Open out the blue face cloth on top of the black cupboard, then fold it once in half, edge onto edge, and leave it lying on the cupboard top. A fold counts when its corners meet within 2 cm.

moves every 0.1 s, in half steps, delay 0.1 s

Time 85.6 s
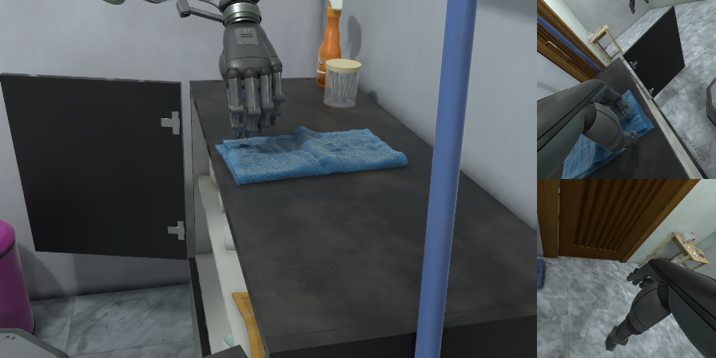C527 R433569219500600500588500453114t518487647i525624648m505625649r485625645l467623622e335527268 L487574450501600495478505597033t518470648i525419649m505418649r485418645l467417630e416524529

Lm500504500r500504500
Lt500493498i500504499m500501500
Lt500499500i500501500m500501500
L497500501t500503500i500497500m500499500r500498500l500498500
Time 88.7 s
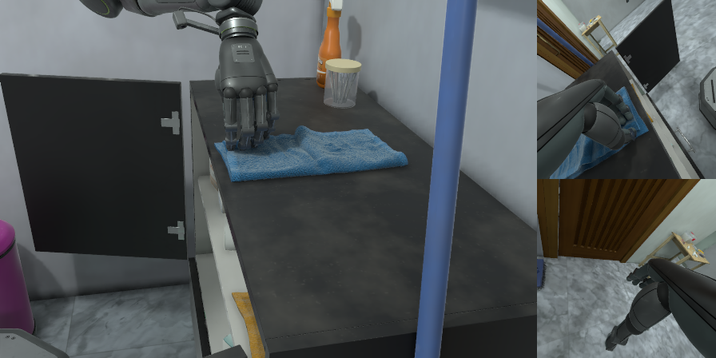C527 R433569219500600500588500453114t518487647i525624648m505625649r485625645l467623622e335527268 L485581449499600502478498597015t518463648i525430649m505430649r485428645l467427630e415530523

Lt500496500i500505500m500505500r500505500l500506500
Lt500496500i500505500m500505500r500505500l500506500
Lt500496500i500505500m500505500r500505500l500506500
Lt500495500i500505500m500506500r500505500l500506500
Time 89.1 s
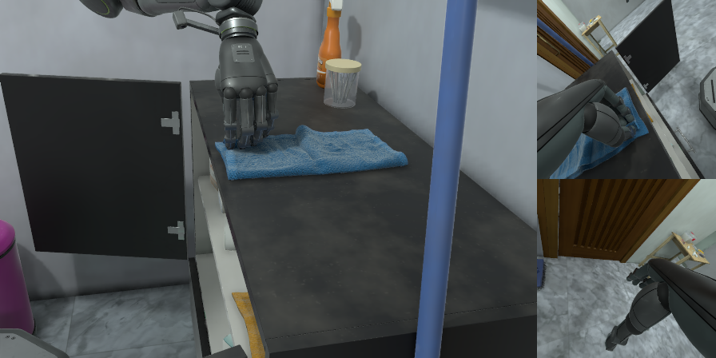C527 R433569219500600500588500453114t518487647i525624648m505625649r485625645l467623622e335527268 L485581449499600502478498597005t518458648i525435649m505435649r485434645l467435630e415530523

Lt500494500i500506500m500506500r500505500
Lt500493500i500506499r500505500
Lt500496499i500503499m500502499
Lt501483495i499510497m501506497
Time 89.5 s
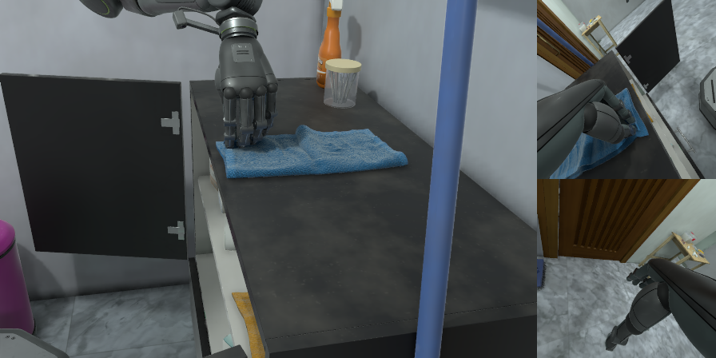C527 R433569219500600500588500453114t518487647i525624648m505625649r485625645l467623622e335527268 L485581449499600502478498597000t518457650i525438650m504440650r485441645l467440630e415530523

Lt502472489i498516493m501509495
Lt503464484i498521491m501511494
hold
L500492500t504465485
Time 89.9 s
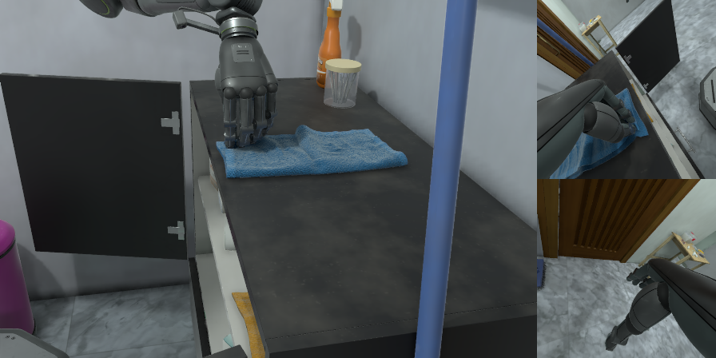C527 R433569219500600500588500453114t518487647i525624648m505625649r485625645l467623622e335527268 L485581449499600502478498597000t518455649i524438650m504441650r485443645l467440630e415530523

L501480498
L500464494
L500454494
L499462496
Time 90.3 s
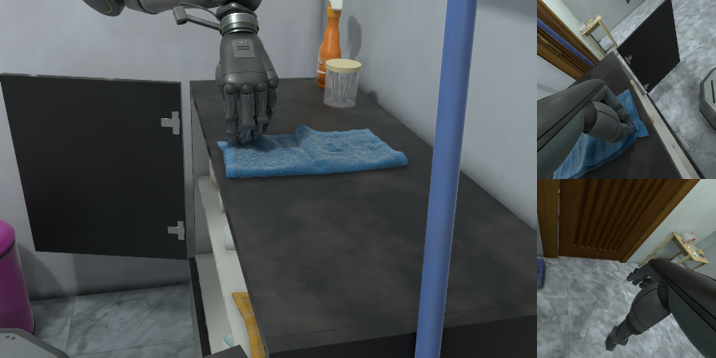C527 R433569219500600500588500453114t518487647i525624648m505625649r485625645l467623622e335527268 L485579449499600502478498597000t516455649i520438650m504441649r485443645l467440630e416529524

L499478497
hold
hold
hold
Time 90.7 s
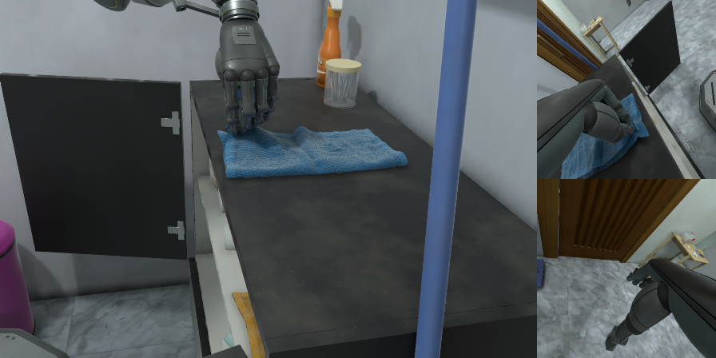C527 R433569219500600500588500453114t518487647i525624648m505625649r485625645l467623622e335527268 L485573448499600502478498597000t516455649i520438650m504441649r485443645l467440630e418527526

Lt505466485m502510495
Lt504474490i503516494m501506497r500498500l500497500
Lt502489496i504505498m501498499r500493500l498492500
Lt501499499i503493501m500492499r500492500l500492500
Lt500501499i503495499m500492499r500492500
Li502495499m500493500l501496500
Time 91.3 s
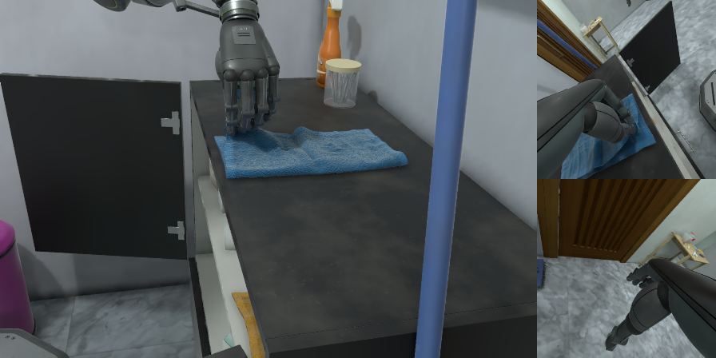C527 R433569219500600500588500453114t518487647i525624648m505625649r485625645l467623622e335527268 L485573448499600502478498597000t518455649i523436650m505439649r485438645l466435630e418527525

Li501498499m500497501
Li500500499m500500501
Li500502500m500501500
Li500501500
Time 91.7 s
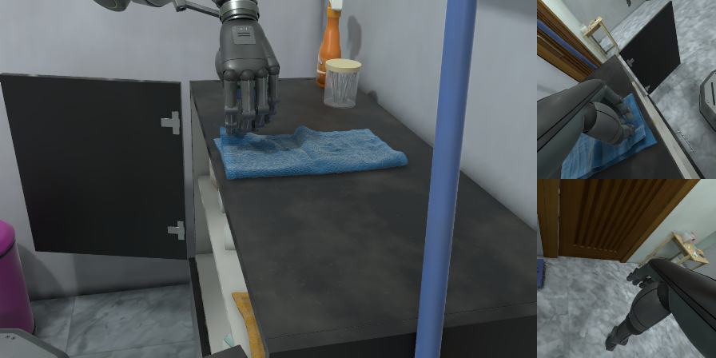C527 R433569219500600500588500453114t518487647i525624648m505625649r485625645l467623622e335527268 L485573448499600502478498597007t518456648i525431649m505431650r485432645l467430630e418527525

hold
hold
L497508509496500499500t500504500i500496500m500496500r500496500l500496500
L491518518494500498500t500507500i500494500m500494500r500493500l500493500
L489528524492498497500
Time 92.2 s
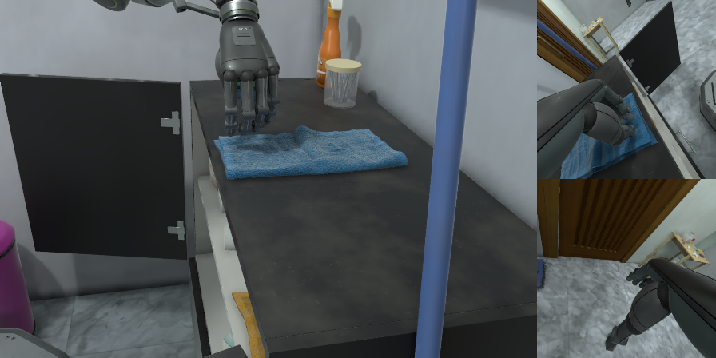C527 R433569219500600500588500453114t518487647i525624648m505625649r485625645l467623622e335527268 L485574449499600501478499597010t518458648i525430649m505430649r485430645l467428630e418527526

L489530524492498497500m500497500
L492528516
L495524509496500499500
L497514503
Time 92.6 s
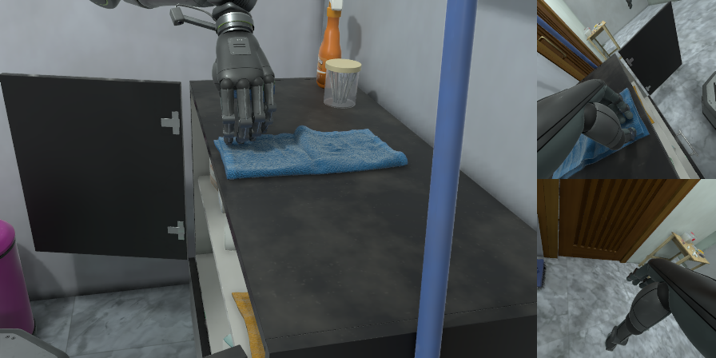C527 R433569219500600500588500453114t518487647i525624648m505625649r485625645l467623622e335527268 L484579452501600497477503597018t518463648i525427649m505426649r485425645l467423630e413526529

hold
hold
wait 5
Lt500499500i500501500m500502500r500502500l500503500
Lt500496500i500504500m500505500r500505500l500506500
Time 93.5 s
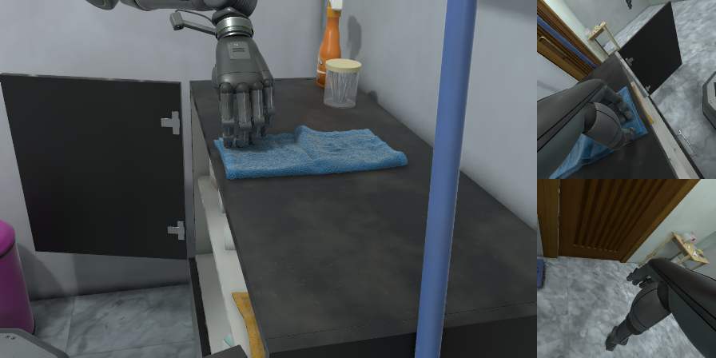C527 R433569219500600500588500453114t518487647i525624648m505625649r485625645l467623622e335527268 L484581452501600496477504597018t518463648i525427649m505426649r485425645l467423630e412527528

Lr500505500l500506500
Lt500496500i500504500m500505500r500505500l501507500
Lt500496500i500504500m500505500r500505500l501506500
Li500504500m500505500r500505500l500506499
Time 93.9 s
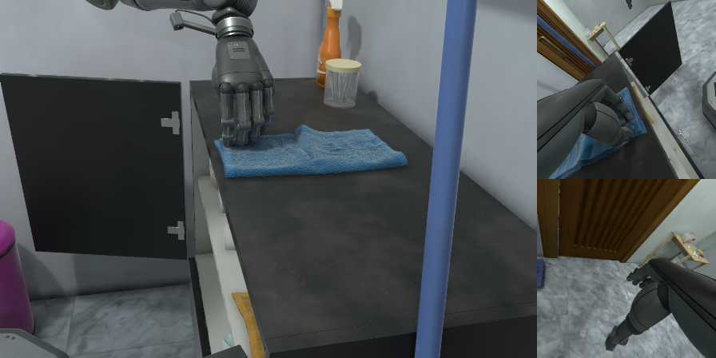C527 R433569219500600500588500453114t518487647i525624648m505625649r485625645l467623622e335527268 L484581452501600496477504597010t518459648i525431649m505432649r485431645l467431630e412527528

Lt500496500i500505500m500506500r500506500l500506499
Lt500496500i500505500m500506500r500506500l500506500
Lt500495500i500506500m500506499r500506500
Lt500494500i500506500m500506499r500505500
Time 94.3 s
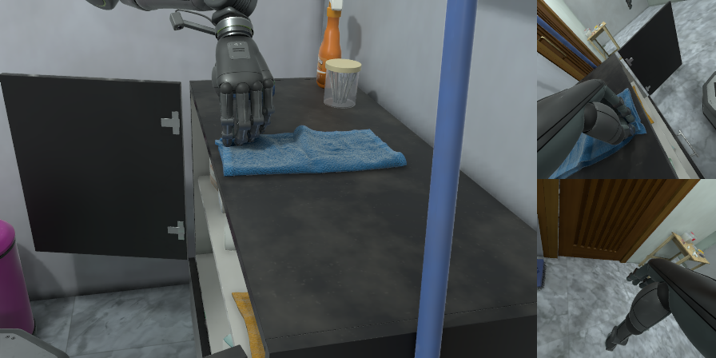C527 R433569219500600500588500453114t518487647i525624648m505625649r485625645l467623622e335527268 L484581452501600496477504597001t518456648i526436650m505437650r485439645l467439630e412527528

Lt500493500i499507499
Lt500496499i499503499m500503499
Lt501484495i499510497m501507497
Lt502472489i498515494m501510495
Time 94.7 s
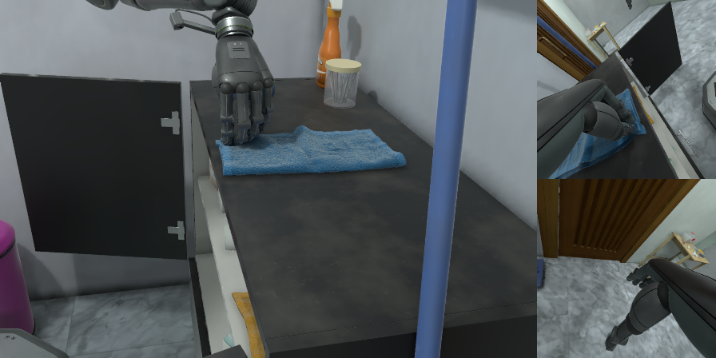C527 R433569219500600500588500453114t518487647i525624648m505625649r485625645l467623622e335527268 L483580452501600496477504597000t518455650i525439650m504439651r485442645l467440630e412527528

Lt504464484i498519492m501512494
L500492500
L499482497t504467485
L500464494
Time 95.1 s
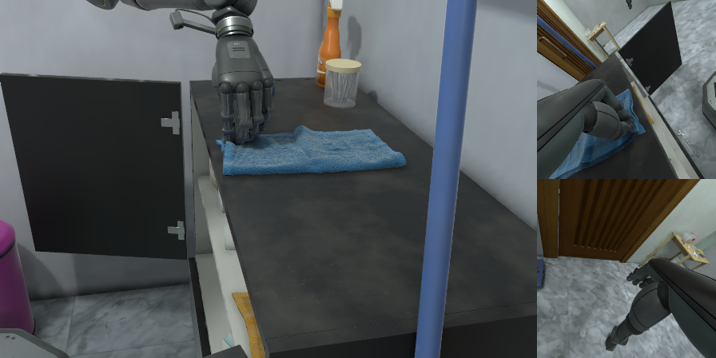C527 R433569219500600500588500453114t518487647i525624648m505625649r485625645l467623622e335527268 L483580452501600496477504597000t517452648i522442649m502439651r485443645l467440630e412527528

L501454492
L500462494
L499478497
hold
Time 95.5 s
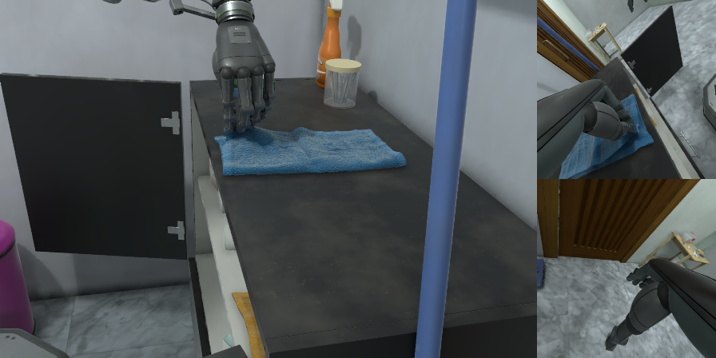C527 R433569219500600500588500453114t518487647i525624648m505625649r485625645l467623622e335527268 L484574451501600497477504597000t516452648i522441649m502439651r485443645l467440630e415524530

hold
hold
L502488488
L506478470
L510464446
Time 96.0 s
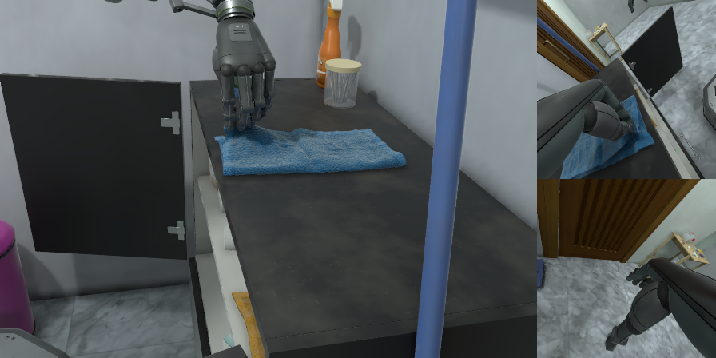C527 R433569219500600500588500453114t518487647i525624648m505625649r485625645l467623622e335527268 L484573451501600496477504597000t516452648i522441649m502439651r485443645l467440630e415523530

L513458426498502499500
L519464405
L521474393
L522486385
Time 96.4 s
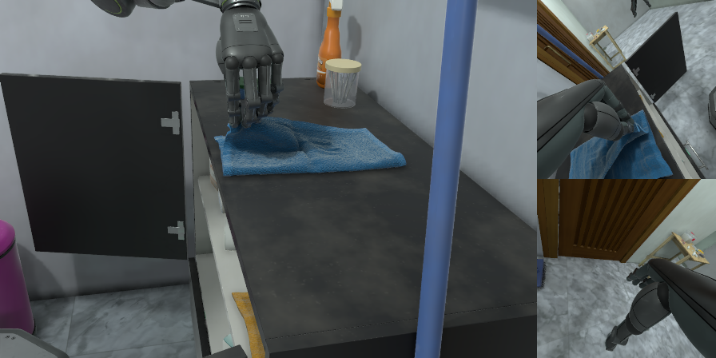C527 R433569219500600500588500453114t518487647i525624648m505625649r485625645l467623622e335527268 L487567439501600496478504597000t516452648i522441649m502439651r485443645l467440630e421529521

L522494383
L522500383
L521508387
L520522395
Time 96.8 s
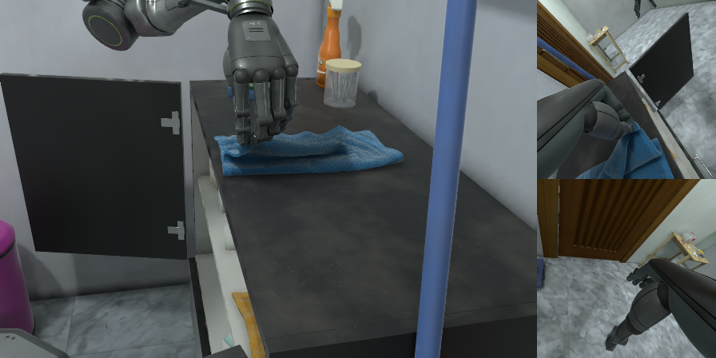C527 R433569219500600500588500453114t518487647i525624648m505625649r485625645l467623622e335527268 L491566418501600496478504597000t516452648i522441649m502439651r485443645l467440630e427540498

L519538405
L515548422
L510550442
L505546462
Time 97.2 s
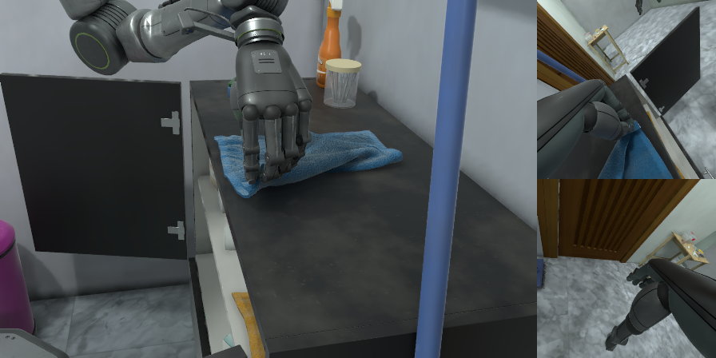C527 R433569219500600500588500453114t518487647i525624648m505625649r485625645l467623622e334527268 L495573399500600496478504597000t516452648i522441649m502439651r485443645l467440630e428546476

L505540474
L503524486
hold
L500502500
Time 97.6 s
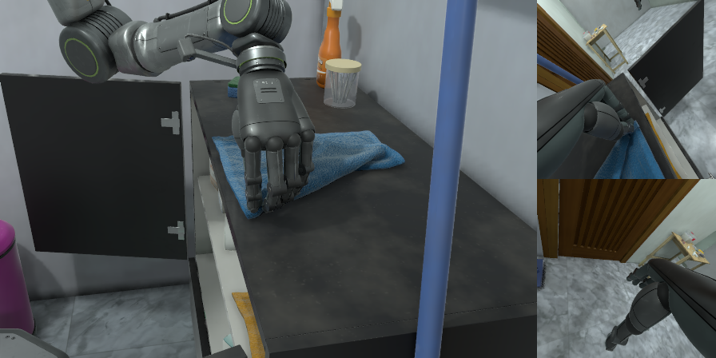C527 R433569219500600500588500453114t518487647i525624648m505625649r485625645l467623622e334527268 L496579395501600496478504597000t516452648i522441649m502439651r485443645l467440630e426548469

hold
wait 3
L501498504
hold
hold
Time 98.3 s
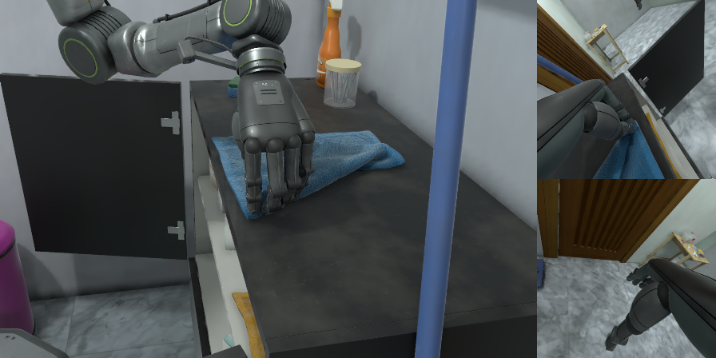C527 R433569219500600500588500453114t518487647i525624648m505625649r485625645l467623622e334527268 L496580395501600496478504597000t516452648i522441649m502439651r485443645l467440630e426548469

hold
Lt505468485
Lt504477490i502511495m503506495r500496500l499496500
Lt502496497i502498499m501495498r500492500l499490500
Lt501509500i502487500m501488500r500488500l499486501
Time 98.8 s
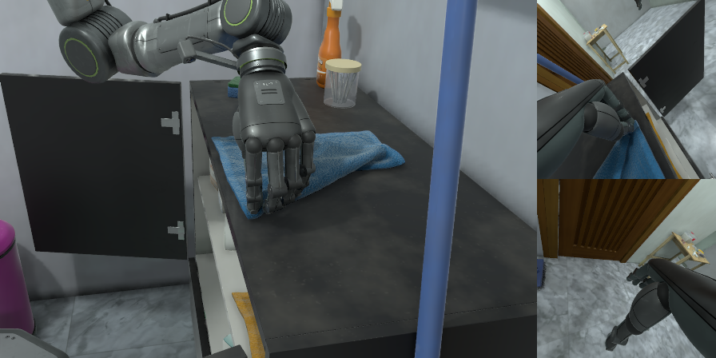C527 R433569219500600500588500453114t518487647i525624648m505625649r485625645l467623622e334527268 L496580395501600496478504597000t517451648i523441649m503439650r485442645l467439630e426548469

Lt500512500i500488500m501489499r501492499l500491500
Lt500511501i500490501r500491500l501493499
Lt500505500m501498499
Lt500501500
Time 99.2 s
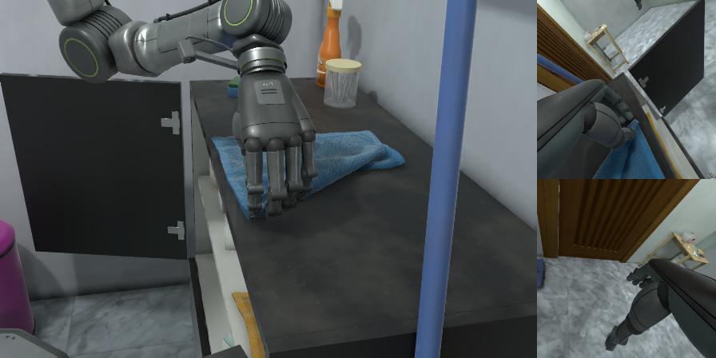C527 R433569219500600500588500453114t518487647i525624648m505625649r485625645l467623622e334527268 L496580395501600496478504597017t518462648i525428649m505426649r485428645l467425630e426548469

L500498500m500501500r500499500
L503498486
L505494474500498500500i500499499m500499500r500499500l500499500
L508476471500496500500
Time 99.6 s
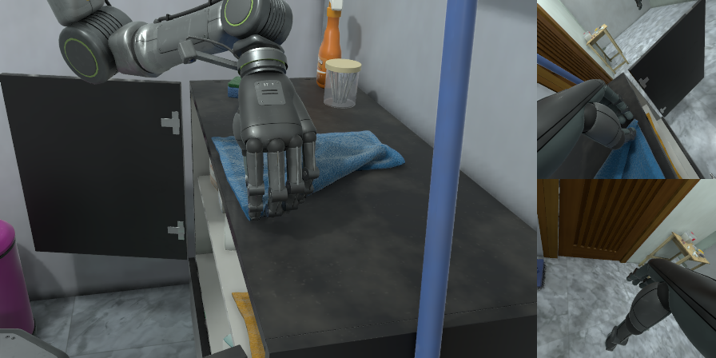C527 R433569219500600500588500453114t518487647i525624648m505625649r485625645l467623622e334527268 L496580394501600496478504597017t518462648i525427650m505427649r485426645l467424630e426548469

L510454482500492500500i500499500
L515434512501484498500
L521428543501476498500
L531450579500470500500
